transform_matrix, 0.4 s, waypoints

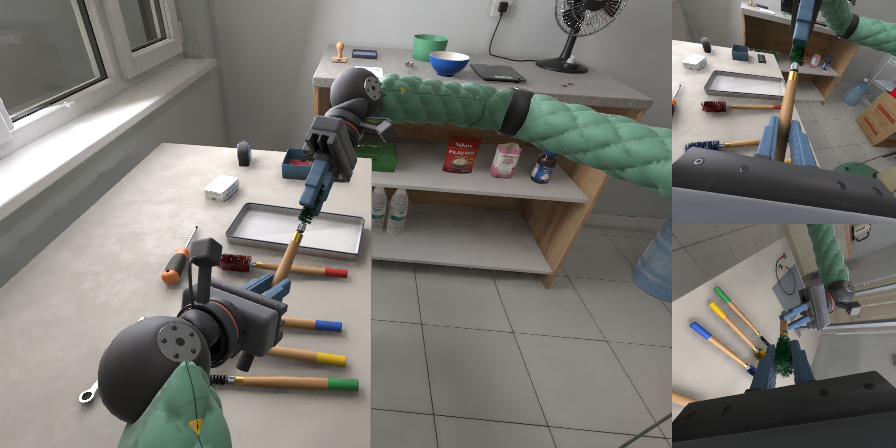R 799 -150 268, 16 82 -55, 18 53 83, 20. L 821 -35 200, -18 -91 -37, -98 19 0, 17. Camera 680 308 577, 14 -79 -59, -98 -20 4
right matrix: -0.970 0.185 0.158 0.799 0.234 0.526 0.818 -0.150 0.068 0.830 -0.553 0.268; gripper: 0.020
left matrix: -0.071 -0.982 -0.176 0.821 -0.368 0.190 -0.910 -0.035 0.927 0.000 -0.375 0.200; gripper: 0.017

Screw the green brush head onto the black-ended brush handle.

right matrix: -0.418 0.894 0.160 0.799 0.563 0.116 0.818 -0.150 0.713 0.432 -0.552 0.267; gripper: 0.014
left matrix: -0.069 -0.982 -0.173 0.821 -0.369 0.187 -0.911 -0.036 0.927 0.001 -0.375 0.200; gripper: 0.000
